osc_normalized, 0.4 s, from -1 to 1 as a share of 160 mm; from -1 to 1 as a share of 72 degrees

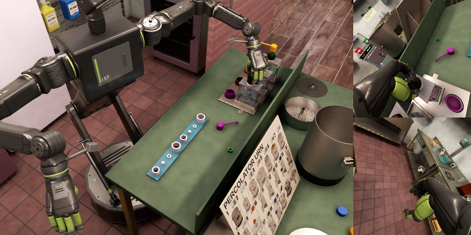R 540 -396 265, 1 0 -100, 93 -37 1, 50, tips 15 14 124, 21 79 125, 4 80 125, -12 80 122, -27 82 109. L 378 537 157, 0 0 -100, -94 35 0, 33, tips 16 -22 124, 24 -70 125, 6 -70 125, -10 -42 57, -22 -42 52. Base. Camera 1016 -423 1066, -54 43 -73, 63 78 -1

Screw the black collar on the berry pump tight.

[0.002, 0.002, 0.000, 0.000, 0.000, 0.000, -0.05, 0.000, 0.000, 0.000, 0.000, 0.000, 0.000, 0.000, 0.000, 0.000, 0.000, 0.000, 0.000, 0.000, 0.000, 0.000, 0.002, -0.001, -0.005, -0.004, -0.003, -0.580, 0.62, -0.004, -0.007, 0.000, 0.000, 0.000, 0.000, 0.000, 0.000, 0.000, -0.003, -0.004, -0.006, 0.000, 0.000, 0.000, 0.000, 0.000, 0.000]
